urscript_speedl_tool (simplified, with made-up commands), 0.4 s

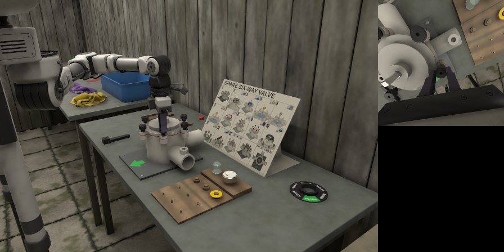R -107 382 968, 0 100 0, 31 0 -95, 26. Base. Camera 1310, -1 37 93, 100 3 0

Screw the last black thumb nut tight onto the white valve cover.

speedl(in_tool([0.000, 0.000, -0.002, 0.00, 0.00, 1.07]), a=5)
rq_move(160)
set_base([0.000, 0.000, 0.000])
